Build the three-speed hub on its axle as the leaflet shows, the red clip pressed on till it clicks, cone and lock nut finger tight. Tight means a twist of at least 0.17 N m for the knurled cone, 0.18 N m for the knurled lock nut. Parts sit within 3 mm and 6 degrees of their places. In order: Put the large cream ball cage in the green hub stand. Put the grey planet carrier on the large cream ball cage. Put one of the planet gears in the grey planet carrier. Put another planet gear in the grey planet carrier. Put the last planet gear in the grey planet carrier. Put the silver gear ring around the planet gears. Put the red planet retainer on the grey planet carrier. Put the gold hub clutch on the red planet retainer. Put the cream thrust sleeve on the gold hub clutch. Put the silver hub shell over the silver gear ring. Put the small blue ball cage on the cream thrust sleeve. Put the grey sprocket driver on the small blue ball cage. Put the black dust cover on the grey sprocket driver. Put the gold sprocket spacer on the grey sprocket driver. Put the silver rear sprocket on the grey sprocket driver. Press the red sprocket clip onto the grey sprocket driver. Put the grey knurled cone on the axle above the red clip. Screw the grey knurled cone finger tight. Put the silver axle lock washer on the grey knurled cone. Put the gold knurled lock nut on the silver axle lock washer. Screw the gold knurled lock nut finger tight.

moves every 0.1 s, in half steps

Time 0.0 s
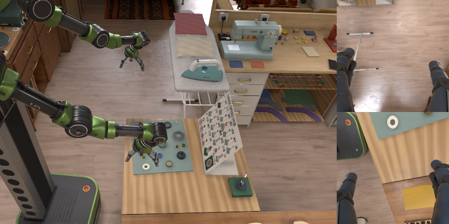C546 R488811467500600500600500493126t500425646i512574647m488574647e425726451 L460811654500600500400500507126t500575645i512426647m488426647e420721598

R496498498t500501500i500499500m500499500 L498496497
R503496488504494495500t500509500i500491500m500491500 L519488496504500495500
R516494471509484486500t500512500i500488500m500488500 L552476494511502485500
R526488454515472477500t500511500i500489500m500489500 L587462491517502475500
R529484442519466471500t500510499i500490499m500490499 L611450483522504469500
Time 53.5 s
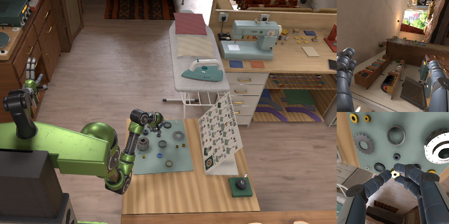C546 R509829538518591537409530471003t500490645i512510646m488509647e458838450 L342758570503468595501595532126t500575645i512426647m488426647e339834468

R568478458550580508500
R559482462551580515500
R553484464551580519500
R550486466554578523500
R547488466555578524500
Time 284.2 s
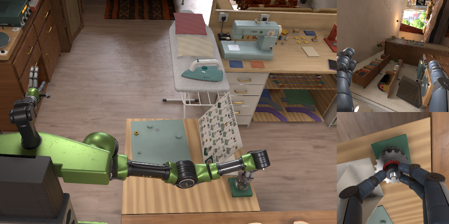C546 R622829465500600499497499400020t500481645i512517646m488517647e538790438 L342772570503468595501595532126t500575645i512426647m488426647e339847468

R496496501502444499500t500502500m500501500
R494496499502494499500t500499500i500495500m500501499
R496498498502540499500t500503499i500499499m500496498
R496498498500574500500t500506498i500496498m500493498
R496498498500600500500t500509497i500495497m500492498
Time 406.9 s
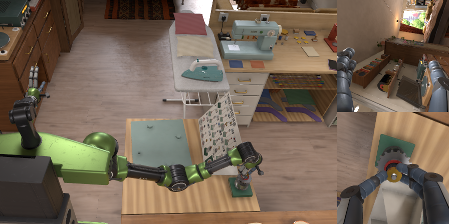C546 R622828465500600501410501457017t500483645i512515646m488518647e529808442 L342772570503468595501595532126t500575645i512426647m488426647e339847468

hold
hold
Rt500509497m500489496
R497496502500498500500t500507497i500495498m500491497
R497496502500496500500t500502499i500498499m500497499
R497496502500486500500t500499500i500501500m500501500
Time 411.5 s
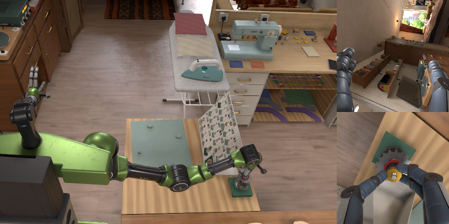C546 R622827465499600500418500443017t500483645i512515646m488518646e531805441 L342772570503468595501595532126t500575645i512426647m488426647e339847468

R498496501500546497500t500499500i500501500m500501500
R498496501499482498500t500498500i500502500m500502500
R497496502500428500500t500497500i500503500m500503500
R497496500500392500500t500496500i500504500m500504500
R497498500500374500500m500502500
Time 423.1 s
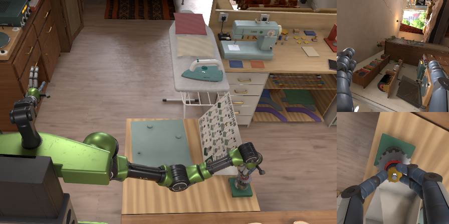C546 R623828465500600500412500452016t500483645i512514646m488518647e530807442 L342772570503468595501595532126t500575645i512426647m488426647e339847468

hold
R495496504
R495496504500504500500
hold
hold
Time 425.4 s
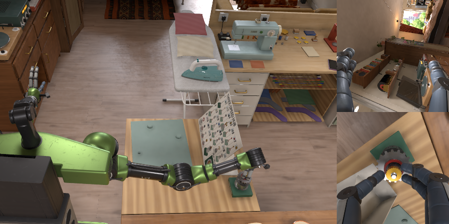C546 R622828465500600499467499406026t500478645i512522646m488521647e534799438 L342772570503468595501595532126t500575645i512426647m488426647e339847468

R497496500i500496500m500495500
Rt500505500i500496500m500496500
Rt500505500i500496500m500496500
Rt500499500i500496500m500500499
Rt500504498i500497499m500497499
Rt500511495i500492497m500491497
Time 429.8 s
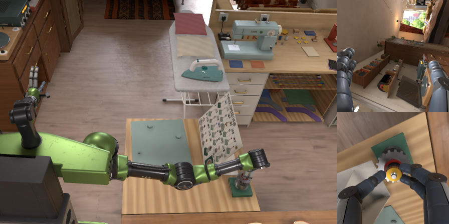C546 R622827465501600500478500402022t500480645i512519646m488518646e535796438 L342772570503468595501595532126t500575645i512426647m488426647e339847468

Rt500504500i500496500m500496500
R497496500501496502500t500504500i500496500m500501500
Rt500499500i500498500
R499498498t500506498i500495498m500493498
R499498498500500500500t500511495i500491496m500488496
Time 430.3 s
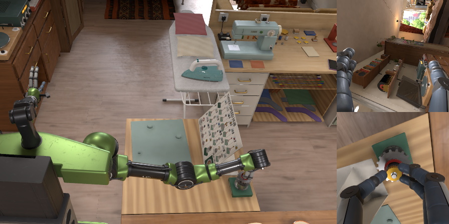C546 R622827465500600500481500402018t500482645i512517646m488517646e536795438 L342772570503468595501595532126t500575645i512426647m488426647e339847468

R499498498500524500500t500511496m500490497
R499496498500566500500t500512496i500491497m500490497
R499496498500608500500t500511496
R498496497500636500500t500513495i500490497m500488496
R499496498502624499500t500515493i500489496m500486495
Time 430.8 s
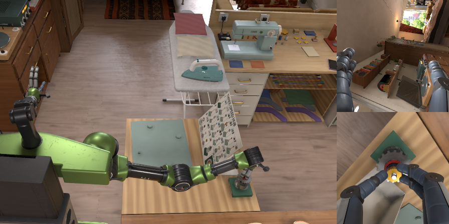C546 R622827465499600500435499424016t500483645i512514645m488518647e533802439 L343772570503468595501595532126t500575645i512426647m488426647e339847468

R496496501500586497500t500517493i500490496m500484494
R497496502500546497500i500492497m500483493
hold
Rt500516493m500482493
hold
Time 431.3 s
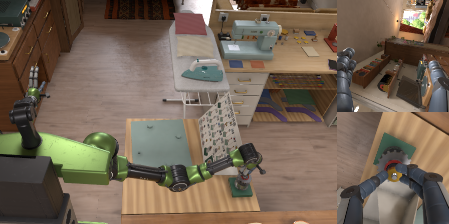C546 R622827465500600500417500445015t500484644i512513645m488518647e530806441 L342772570503468595501595532126t500575645i512426647m488426647e339847468

hold
R496496501500518500500
R496496501500532500500
R496496501500532500500
hold
hold
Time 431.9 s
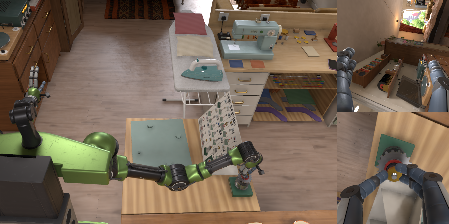C546 R623827465500600500410500456015t500483644i512513645m488518647e529807442 L342772570503468595501595532126t500575645i512426647m488426647e339847468

hold
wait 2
Rt500508497i500497499m500491497
Rt500501500i500499500m500499500
Rt500499500i500502500m500501500
Rt500498500i500503500m500502500
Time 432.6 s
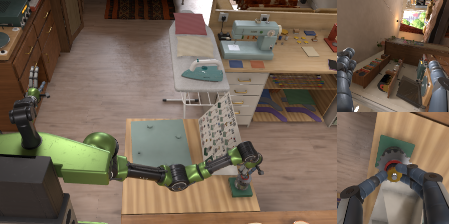C546 R623827465500600500409500458018t500482645i512513645m488520647e529807442 L342772570503468595501595532126t500575645i512426647m488426647e339847468

Rt500497500i500504500m500503500
Rt500497500i500504500
hold
Rt500500499i500502500
hold
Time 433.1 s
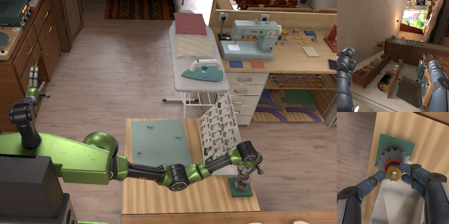C546 R622827465500600500409500458025t500478645i512519646m488523647e529807443 L342772570503468595501595532126t500575645i512426647m488426647e339847468

hold
R497498500500478500500
R497498500500442500500i500499499
R497498500500406500500
R499498498502382499500
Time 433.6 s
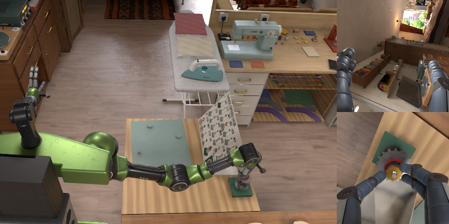C546 R622827466500600499425499433025t500479644i512519645m488523647e530806441 L342772570503468595501595532126t500575645i512426647m488426647e339847468

R499496498502392499500t500501501i500503501m500493499
R499496498504426499500t500501502
hold
Rt500503501m500499500
Rt500505500
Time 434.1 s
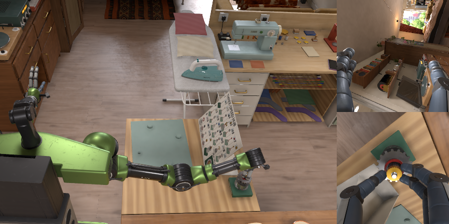C546 R622827466500600500458500409022t500481646i512522646m488518647e534800438 L342772570503468595501595532126t500575645i512426647m488426647e339847468

Rt500506500
Rt500503499i500498500m500495499
Rt500509496i500493499m500490497
Rt500514493i500489497m500485495
Rt500516492i500489496m500485494
R498496497499516498500t500517492i500489496m500484493
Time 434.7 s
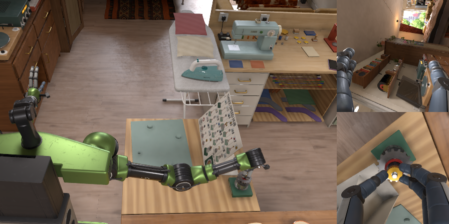C546 R622828466500600501458500409017t500484645i512519646m488517647e534800438 L342772571503468595501595532126t500575645i512426647m488426647e339847468

R499496496499546498500
R499496496500576500500
R499496496500594500500
R499494498502586499500
R497494500502560499500i500494498m500482493
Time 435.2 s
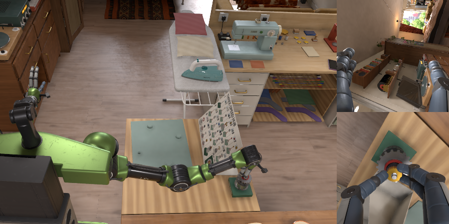C546 R622828465499600500425500434016t500484644i512515645m488518647e531805440 L342772570503468595501595532126t500575645i512426647m488426647e339847468

R497494500
hold
hold
hold
hold
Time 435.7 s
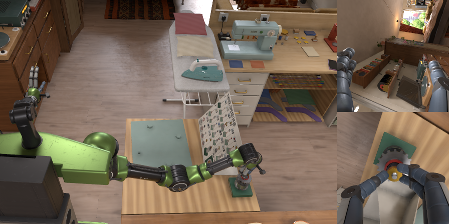C546 R622828465500600501417500445015t500484644i512515645m488518646e530807441 L342772570503468595501595532126t500575645i512426647m488426647e339847468

R497496500500518500500
R497496500500530500500
R496496501500530500500
R496496501
R496496501500512500500
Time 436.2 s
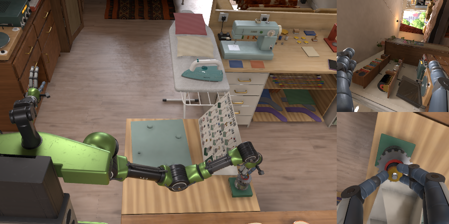C546 R623828465500600500410500456015t500484644i512515645m488518646e529807442 L342772570503468595501595532126t500575645i512426647m488426647e339847468

hold
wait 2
Rt500512495i500497499m500486495
Rt500504499i500499500m500495499
Rt500499500i500501500m500501500
Rt500498500i500502500m500502500
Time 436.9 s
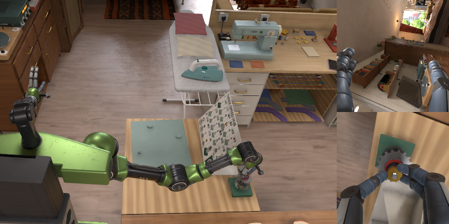C546 R622827465500600500409500458019t500482645i512516645m488519647e529807442 L342772570503468595501595532126t500575645i512426647m488426647e339847468

Rt500497500i500504500m500503500
R497496502500500500500
Ri500503500
hold
R497498500500494500500
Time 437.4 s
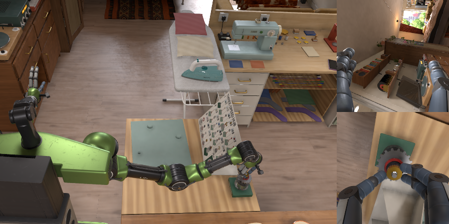C546 R622827465500600500409500458024t500480645i512521645m488522647e529807443 L342772570503468595501595532126t500575645i512426647m488426647e339847468

R496498498500462500500
R496498498500424500500
R498498497500392500500
R499498498502382499500t500502501i500499502m500495500
R499496498502408499500t500503501m500494500
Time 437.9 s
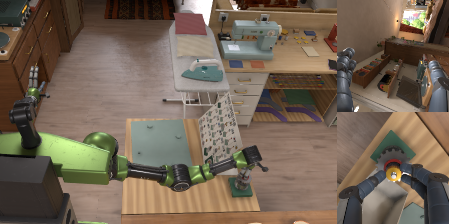C546 R622828465499600499443499418023t500480645i512521646m488520647e532803440 L342772570503468595501595532126t500575645i512426647m488426647e339847468

R498496501503444498500t500499500i500498501m500494499
R499496498t500498500i500495500
Ri500494500m500499500
R499496498t500505499i500497499m500496499
Rt500513496i500492497m500490497
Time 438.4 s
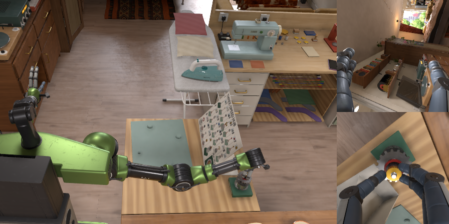C546 R622827465500600500457500410020t500481645i512518647m488517647e534800438 L342772570503468595501595532126t500575645i512426647m488426647e339847468

Rt500519492i500487494m500485494
R499496498500504500500t500518492i500486494m500484493
R498496497500530500500i500485494m500483493
R498496497500560500500
R498496497500586500500t500517493
R499496498500594500500
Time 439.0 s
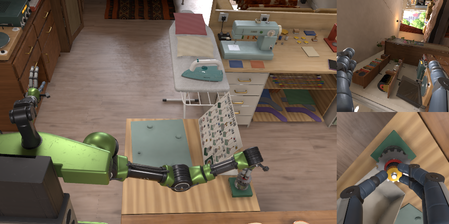C546 R622828465500600500438500421017t500483644i512516646m488517647e532803439 L342772570503468595501595532126t500575645i512426647m488426647e339847468

R497496500502574499500i500488496
Ri500491497m500481493
hold
hold
R497496500500504500500
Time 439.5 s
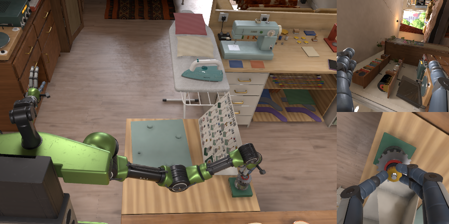C546 R622828465500600500417500444015t500483644i512514646m488517647e530807441 L342772570503468595501595532126t500575645i512426647m488426647e339847468

hold
hold
R497496502500518500500
R497496502500532500500
R497496502500532500500
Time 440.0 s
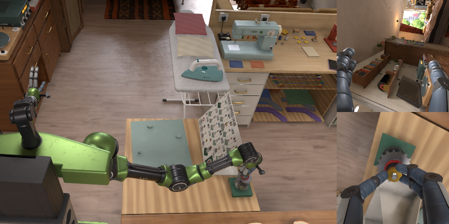C546 R622828465500600500412500452015t500484644i512513646m488518647e530807442 L342772570503468595501595532126t500575645i512426647m488426647e339847468

hold
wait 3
Ri500493497m500480492
Rt500513495i500495498m500485494
Rt500504498i500498499m500495498
Rt500499500i500501500m500501500
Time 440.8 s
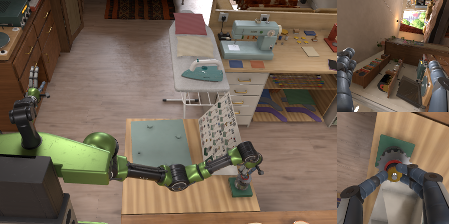C546 R623828465500600500409500458017t500483644i512514646m488519647e529807442 L342772570503468595501595532126t500575645i512426647m488426647e339847468

Rt500498500i500502500m500502500
Rt500497500i500503500m500503500
Rt500496500i500504500m500503500
Rt500495500i500508500m500503499
Rt500497501i500508501
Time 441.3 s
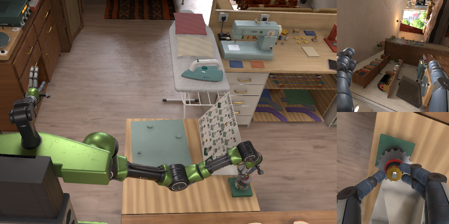C546 R622827465500600500409500458028t500477645i512521646m488523647e529807443 L342772570503468595501595532126t500575645i512426647m488426647e339847468

Rt500498501i500507501m500501500
Ri500503500
Ri500499500
Ri500499500
Ri500499500
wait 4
R496496498
hold
hold
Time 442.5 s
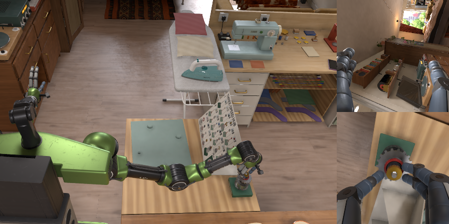C546 R622827465500600500409500458031t500476646i512524647m488524647e529807443 L342772570503468595501595532126t500575645i512426647m488426647e339847468

hold
R498498497
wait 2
R499480498
R496460498
R484438495500496500500
R466426490500494500500
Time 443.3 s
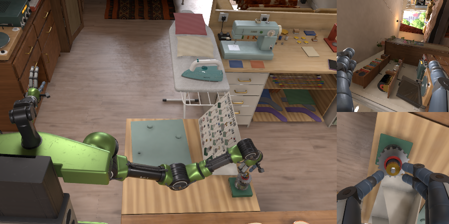C546 R621822465500600500410500457031t500476646i512524647m488524647e530806443 L342772570503468595501595532126t500575645i512426647m488426647e339847468

R431432484500492500500
R402442478500492500500
R387460474500492500500
R390472474500492500500
R419486480
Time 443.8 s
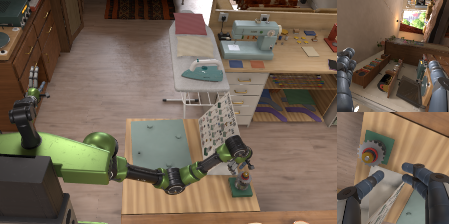C546 R604813461501600500412501453031t500476646i512524647m488524647e526813441 L342772570503468595501595532126t500575645i512426647m488426647e339847468

R451492487
hold
hold
hold
hold
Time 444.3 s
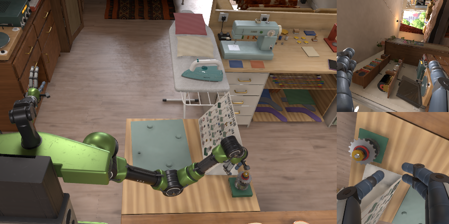C546 R600812460501600500412501452031t500476646i512524647m488524647e524817440 L342772570503468595501595532126t500575645i512426647m488426647e339847468

hold
hold
hold
hold
hold
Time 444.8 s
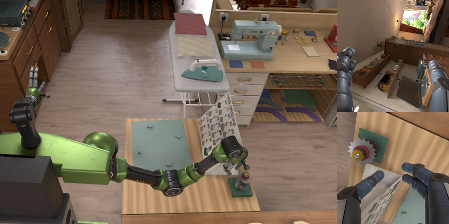C546 R600812460500600500412500452031t500476646i512524647m488524647e524816440 L342772570503468595501595532126t500575645i512426647m488426647e339847468

done
